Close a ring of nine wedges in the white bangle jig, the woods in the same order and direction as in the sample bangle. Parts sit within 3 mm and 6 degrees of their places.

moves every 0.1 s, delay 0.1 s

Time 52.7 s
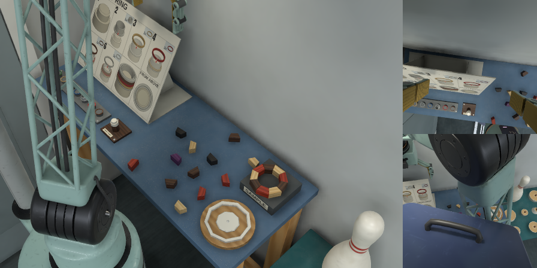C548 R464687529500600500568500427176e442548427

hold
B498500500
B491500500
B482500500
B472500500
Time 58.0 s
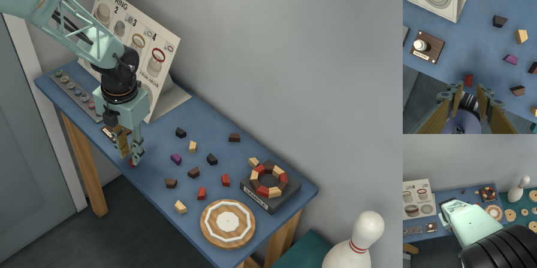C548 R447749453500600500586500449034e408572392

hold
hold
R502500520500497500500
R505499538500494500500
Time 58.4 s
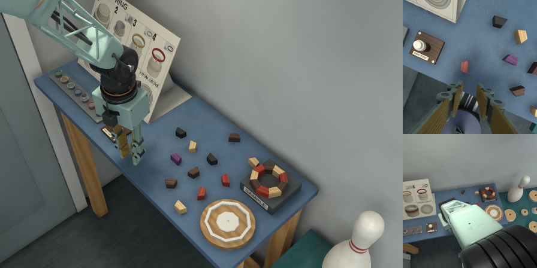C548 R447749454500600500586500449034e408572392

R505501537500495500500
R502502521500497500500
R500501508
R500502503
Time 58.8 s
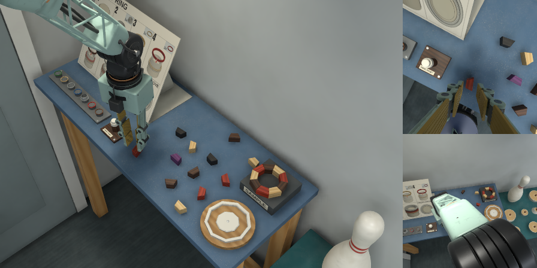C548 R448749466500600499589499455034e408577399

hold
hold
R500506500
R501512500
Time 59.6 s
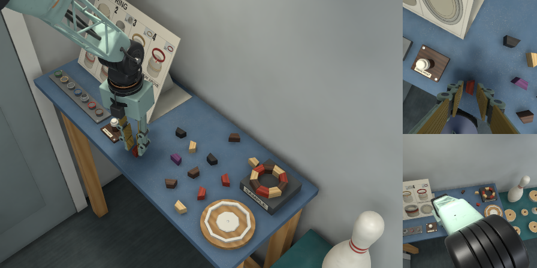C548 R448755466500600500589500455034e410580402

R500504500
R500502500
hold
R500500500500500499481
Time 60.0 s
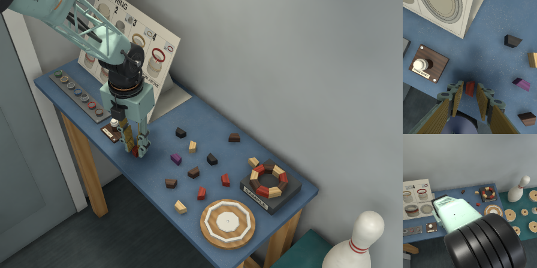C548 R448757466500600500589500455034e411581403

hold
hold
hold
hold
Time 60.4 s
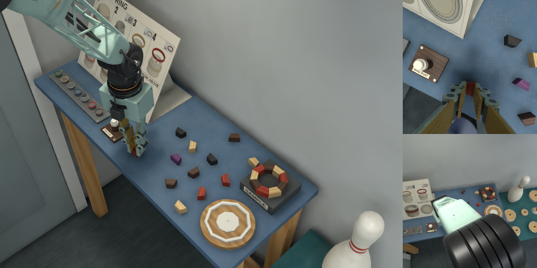C548 R448757466501600500589499455018e410580403

hold
R500496500500500500495
R500488500
R503479496500503500500
R508473490500508501500
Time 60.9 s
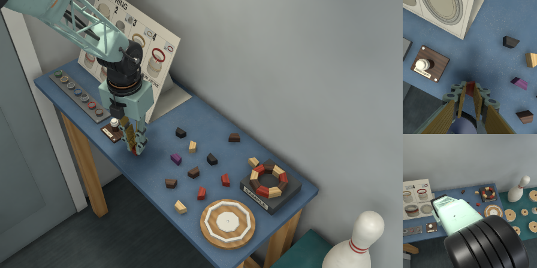C548 R448754466501600500589499454018e410579402

R516474482500514501500
R522480475500518501500
R526488469499520500500
R528494465499520500500
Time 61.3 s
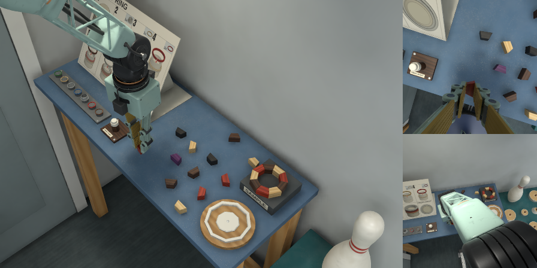C548 R455744458500600501577500437018e410573392

R530498464499520500500
R531500463499520499500
R530501464499520499500
R529501464498520499500
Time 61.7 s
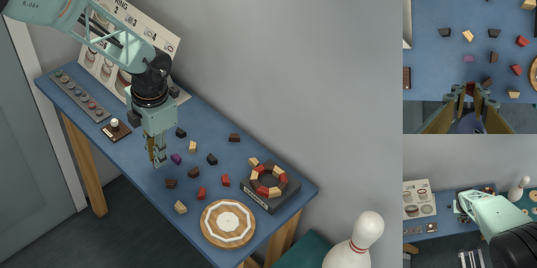C548 R468743444500600501556501417018e417571384

R530499464498520499500
R530499465498520499500
R531499465499520499500
R532500465499520499500
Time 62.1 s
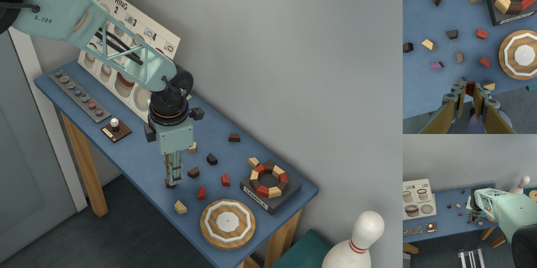C548 R480743429500600500529501404018e423570376

R533501464499520499500
R532501465498520499500
R532502465498520499500
R531502465499520499500
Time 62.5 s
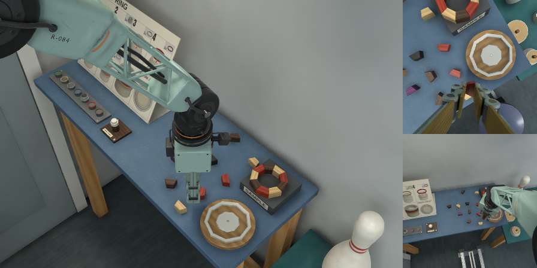C548 R494743415499600500500500400018e431570368

R530502465499520499500
R528501468499520499500
R523501474498519499500
R517502481498518499500
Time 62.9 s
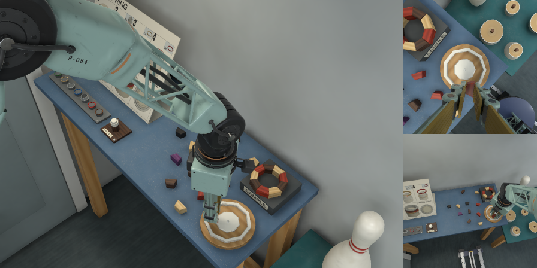C548 R506744401499600501471500404018e438572360

R511502489499514499500
R506502494499509499500
R503502497499505499500
hold
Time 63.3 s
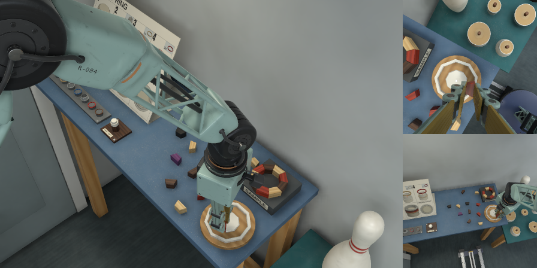C548 R510745397499600500455499411018e441573358

hold
hold
R500504500
R500508500
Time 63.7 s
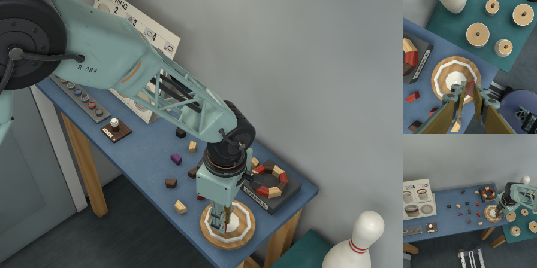C548 R510745397500600499454499411018e441573358

R501512500
R500512500
R500512500501500500500
R500511499
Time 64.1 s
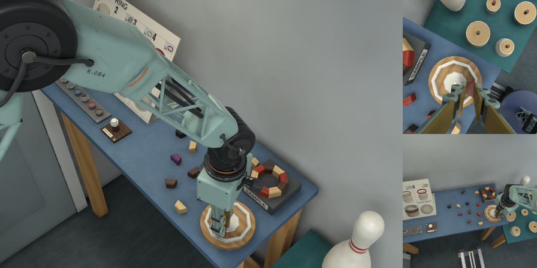C548 R510750397500600499454499411018e444575359

R500509499
R500506500
R499504500
R500502500500500500516
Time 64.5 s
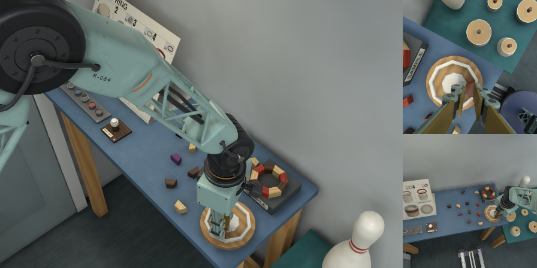C548 R510753397500600500454500411018e446576360

hold
R500501500
hold
hold
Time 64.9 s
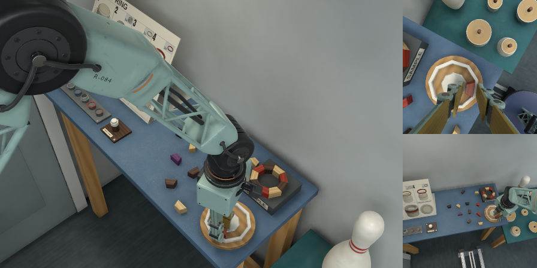C548 R510754397500600500454500411034e446577360

hold
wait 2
R500491500
R499483502500499500500
R497480507500494500500
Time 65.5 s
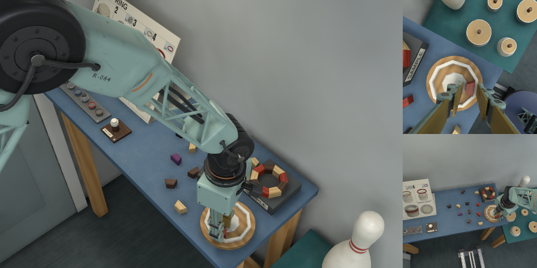C548 R511752397500600500454500411034e445576360

R495486514499489500500
R493492523499484501500
R491495530500481501500
R490498535500480500500
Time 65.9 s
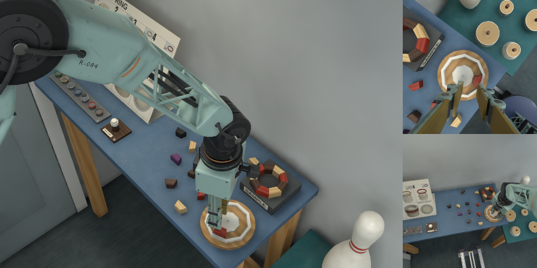C548 R508746404500600499471499404034e441574361

R489499537500480500500
R489500538500480500500
R488500538501481500500
R488500538501481500500
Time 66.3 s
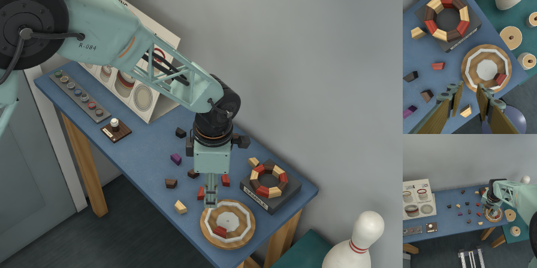C548 R503746419500600498499498400034e438576370

R488501538501480500500
R488502537501480501500
R488501537501480501500
R490502534501481500500
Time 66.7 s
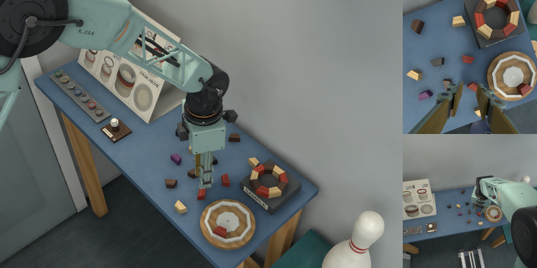C548 R498746434500600498528498404034e435578379

R491504531502481500500
R493508523502482500500
R495509516501484500500
R497506509501488500500
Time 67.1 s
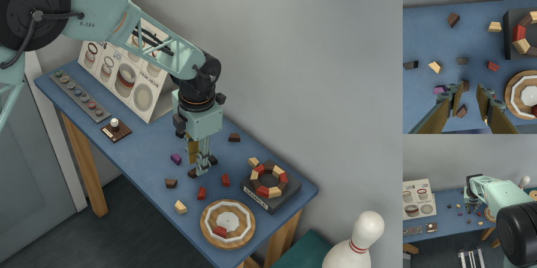C548 R495748445501600498552498415034e434581386

R498503505501493500500
hold
hold
R500500500501500500500
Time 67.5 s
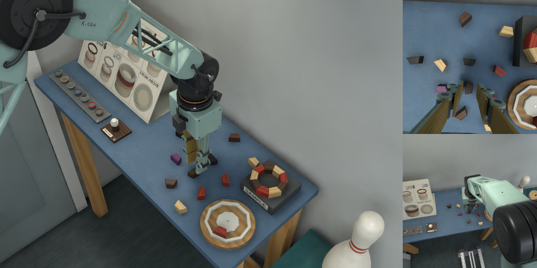C548 R494749447501600499560499420034e434583388

hold
hold
R500506500
R499512499
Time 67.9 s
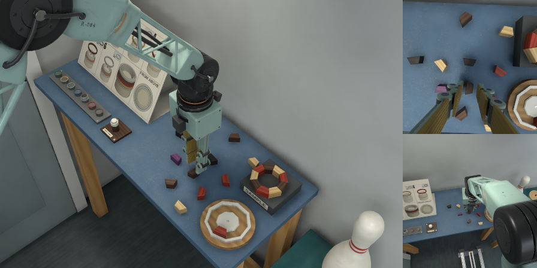C548 R494750447501600500560499420034e434583388

R500516499
R500514500
R500511500
R500507500
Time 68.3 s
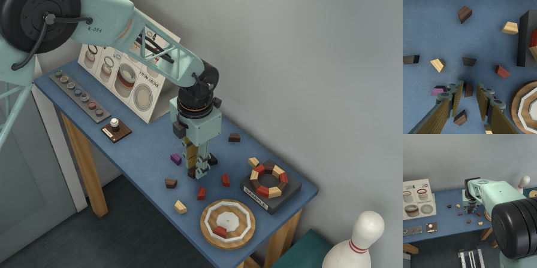C548 R494756447501600500560499420034e436585390

R500503500
hold
hold
R500500500500500500481
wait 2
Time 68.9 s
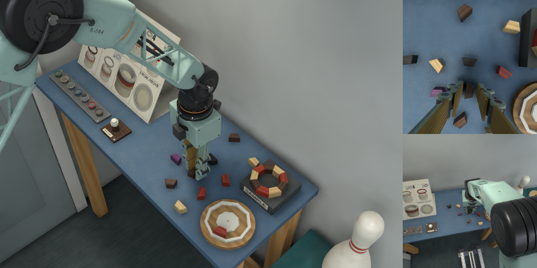C548 R494757447501600500560499420034e436586390

hold
hold
hold
R500496500
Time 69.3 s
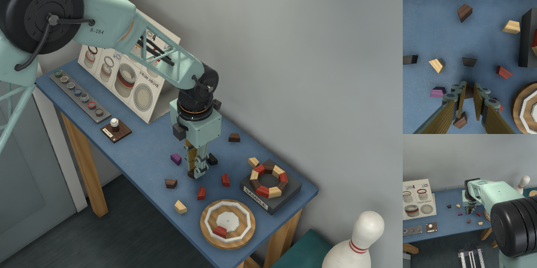C548 R494757447501600500560499420018e436586390

R500487500500500500495
R500478497500497500500
R502472493500492500500
R503475487500487501500
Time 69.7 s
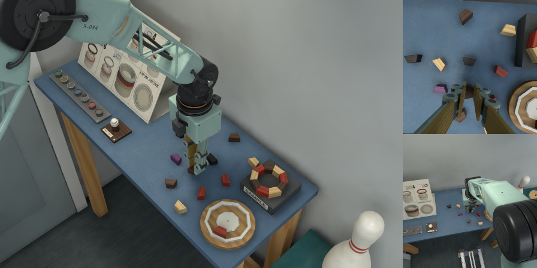C548 R494751446501600500562499422018e434583388

R504482482499483501500
R506490478499482501500
R507495476499482500500
R506497475500482500500
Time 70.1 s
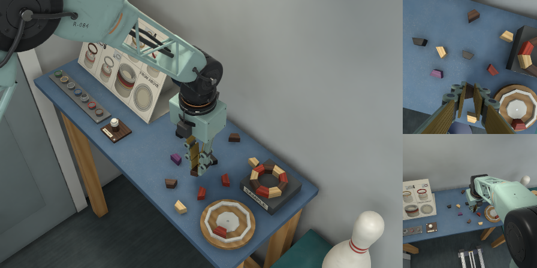C548 R496744439501600500579499439018e433578381

R506498476499481500500
R506499475499481500500
R506500476499482500500
R506500476499482500500
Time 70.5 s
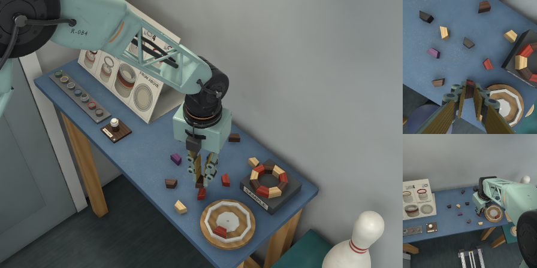C548 R499743428501600501593500463018e434576375

R506501476499482500500
R506501475499482500500
R507500475499482500500
R506499476499481500500
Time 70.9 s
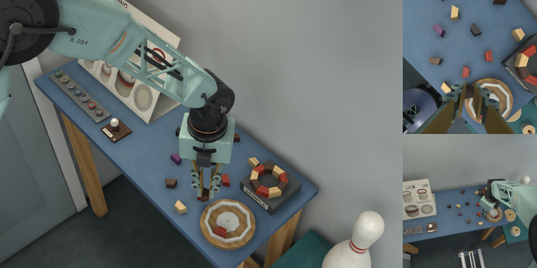C548 R501743418500600501599500489018e435574370

R505500475499481500500
R505500476499482500500
R506499478500482500500
R505500482499482500500
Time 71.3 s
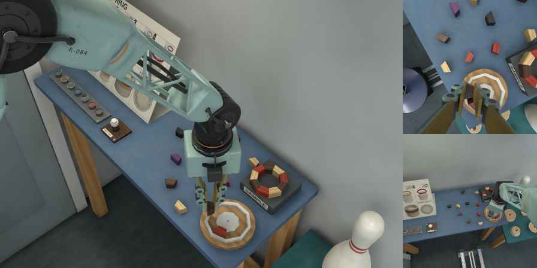C548 R504743408500600501599500516018e437572364

R503502486499484499500
R502504491499488499500
R501503495499492500500
R501502498500495500500
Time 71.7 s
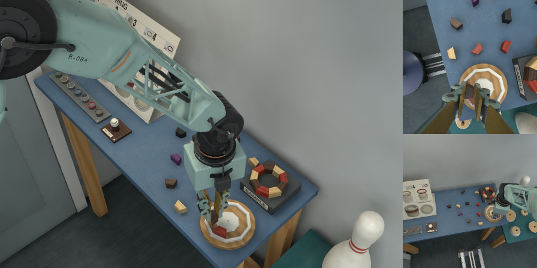C548 R506744403501600501593499536018e438572361

R500501499
hold
hold
hold
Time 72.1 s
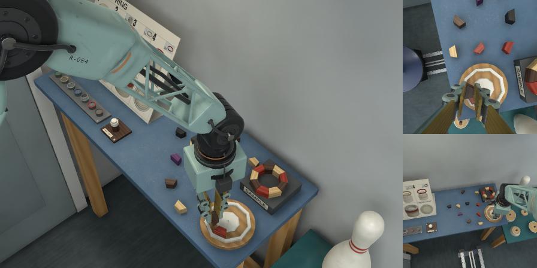C548 R506745402501600501592499539018e438572361

R500505500
R501510500
R501513500
R500513500
R500512500500500500500
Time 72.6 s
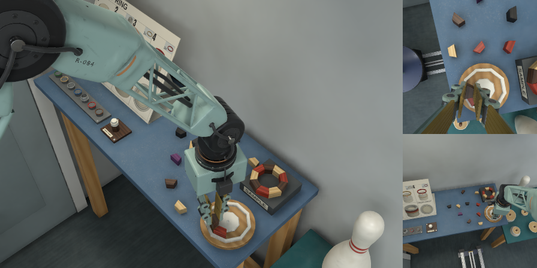C548 R506748402500600501592500539018e440574362

R500511500
R500508499
R500506499
R499504500
